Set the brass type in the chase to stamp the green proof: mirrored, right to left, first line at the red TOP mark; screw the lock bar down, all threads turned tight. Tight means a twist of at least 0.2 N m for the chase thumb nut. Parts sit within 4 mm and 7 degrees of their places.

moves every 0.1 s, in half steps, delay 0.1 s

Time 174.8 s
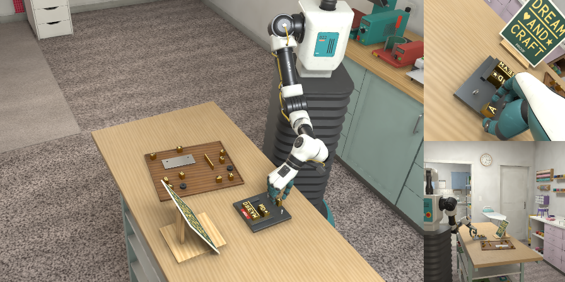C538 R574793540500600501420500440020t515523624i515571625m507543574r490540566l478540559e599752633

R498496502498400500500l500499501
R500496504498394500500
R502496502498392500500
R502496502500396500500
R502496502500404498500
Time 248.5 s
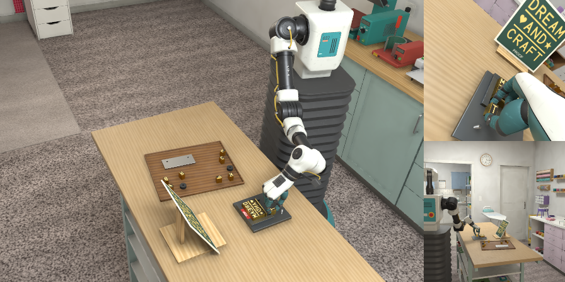C538 R567793526499600499410498456007t515532624i515562625m507545563r490543556l478542551e590750619

hold
hold
R502496502t501514496i502486496
Rt500499500i500499500
Rt500498500i500502500
Rt500496500i500504500
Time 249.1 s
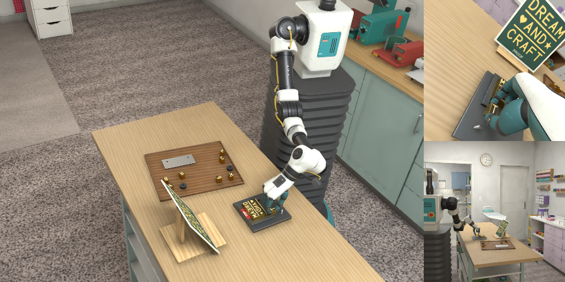C538 R567793526499600499410498456008t515531624i515563625m507545563r490543556l478542551e590749618

hold
hold
Rt500498500i500499500m500500502r500499501l500499501
Ri500499500
R500492502
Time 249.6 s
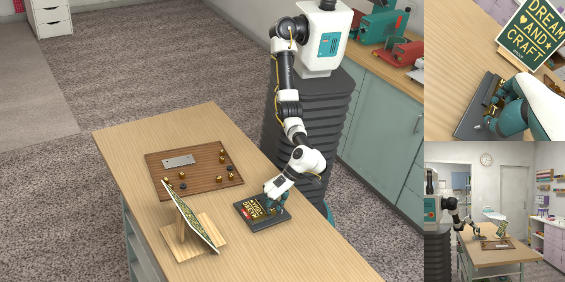C538 R567793526499600499410499456013t515527624i515567625m507545563r490543556l478542551e590749618

R502482502
R500464504t501498500i500502500m500499503r500498503l501499503
R497448512500496500500i500503500m500499505r500498506
R488450531500486500500m499501504
R476466556500474500500t500499500m499501504r500500504l500500502
